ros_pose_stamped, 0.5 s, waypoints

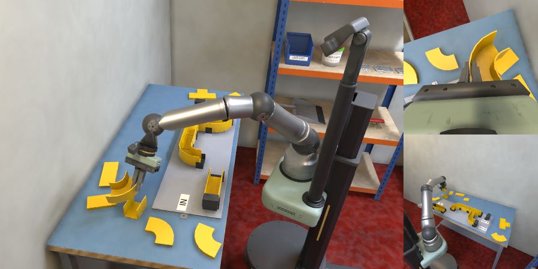R 463 593 141, 3 49 -87, 99 9 9, 5. Base. Camera -139 1255 980, 39 -72 -58, -87 -49 3
pose: {position: {x: 0.4633, y: 0.5926, z: 0.1413}, orientation: {x: -0.644, y: -0.721, z: -0.200, w: 0.158}}
gripper: {position: 0.0052}
base: {forward: 0.0000, left: 0.0000, turn_left: 0.000}

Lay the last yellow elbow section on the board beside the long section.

pose: {position: {x: 0.4213, y: 0.4339, z: 0.1396}, orientation: {x: -0.418, y: -0.881, z: -0.076, w: 0.208}}
gripper: {position: 0.0004}
base: {forward: -0.0002, left: -0.0001, turn_left: 0.000}
